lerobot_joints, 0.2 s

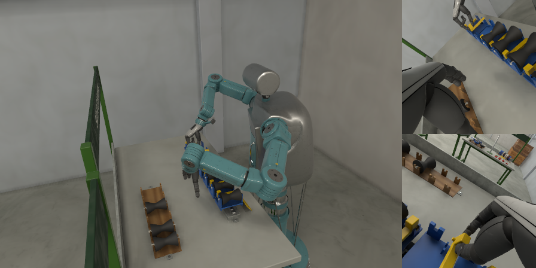R joints 119 35 -115 125 58 -47 90, 454 -38 129, -8 24 -97, 94 34 1, 6, tips 16 31 124, 16 59 125, 7 45 62. L joints 55 75 -25 94 111 -91 -51, 437 401 191, 0 0 -100, -34 94 0, 96, tips 15 22 118, 21 -115 119, 5 -115 120. Torso joints 276. Base. Camera 345 1341 849, 4 -91 -42, -100 -2 -5
{"right_j1.pos": 118.8, "right_j2.pos": 35.4, "right_j3.pos": -114.9, "right_j4.pos": 124.6, "right_j5.pos": 58.1, "right_j6.pos": -47.5, "right_j7.pos": 90.4, "right_grip.pos": 6, "right_thumb_x.pos": 15.6, "right_thumb_y.pos": 31.1, "right_thumb_z.pos": 124.1, "right_index_x.pos": 15.9, "right_index_y.pos": 58.9, "right_index_z.pos": 125.3, "right_middle_x.pos": 6.9, "right_middle_y.pos": 45.1, "right_middle_z.pos": 62.4, "left_j1.pos": 55.5, "left_j2.pos": 74.7, "left_j3.pos": -25.2, "left_j4.pos": 94.5, "left_j5.pos": 111.4, "left_j6.pos": -91.5, "left_j7.pos": -51.4, "left_grip.pos": 100, "left_thumb_x.pos": 15.4, "left_thumb_y.pos": 21.5, "left_thumb_z.pos": 118.0, "left_index_x.pos": 21.1, "left_index_y.pos": -115.0, "left_index_z.pos": 118.7, "left_middle_x.pos": 4.5, "left_middle_y.pos": -115.0, "left_middle_z.pos": 120.0, "t1.pos": 276.3, "forward.pos": 0.0, "left.pos": 0.0, "turn_left.pos": 0.0}

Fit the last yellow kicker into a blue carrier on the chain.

{"right_j1.pos": 116.9, "right_j2.pos": 34.6, "right_j3.pos": -114.6, "right_j4.pos": 125.1, "right_j5.pos": 55.1, "right_j6.pos": -48.9, "right_j7.pos": 94.1, "right_grip.pos": 0, "right_thumb_x.pos": 16.3, "right_thumb_y.pos": 43.4, "right_thumb_z.pos": 120.4, "right_index_x.pos": 17.7, "right_index_y.pos": 47.6, "right_index_z.pos": 121.4, "right_middle_x.pos": 6.8, "right_middle_y.pos": 44.6, "right_middle_z.pos": 63.0, "left_j1.pos": 55.4, "left_j2.pos": 74.9, "left_j3.pos": -25.1, "left_j4.pos": 94.6, "left_j5.pos": 111.6, "left_j6.pos": -91.4, "left_j7.pos": -51.3, "left_grip.pos": 100, "left_thumb_x.pos": 15.7, "left_thumb_y.pos": 21.6, "left_thumb_z.pos": 117.9, "left_index_x.pos": 21.1, "left_index_y.pos": -114.9, "left_index_z.pos": 118.8, "left_middle_x.pos": 4.5, "left_middle_y.pos": -115.0, "left_middle_z.pos": 120.0, "t1.pos": 276.1, "forward.pos": 0.0, "left.pos": 0.0, "turn_left.pos": 0.0}
